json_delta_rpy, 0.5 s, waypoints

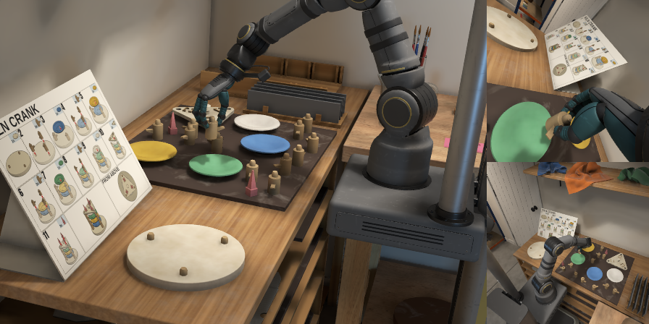R 501 -36 993, 0 -1 -100, 71 71 0, 20, tips 13 21 104, 19 55 105, 3 54 105. Base. Camera -5 1542 1589, 24 -89 -39, -96 -28 6

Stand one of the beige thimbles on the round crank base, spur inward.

{"arm": {"position": {"x": -35.1, "y": 133.6, "z": 9.5}, "rotation": {"roll": 0.2, "pitch": 0.2, "yaw": 21.6}, "grip": 0.08, "thumb": {"thumb_x": 1.9, "thumb_y": 16.8, "thumb_z": -4.9}, "index": {"index_x": -1.4, "index_y": -11.7, "index_z": -3.7}, "middle": {"middle_x": 0.3, "middle_y": -3.9, "middle_z": -1.5}}, "base": {"forward": -0.6, "left": 0.5, "turn_left": 0.0}}
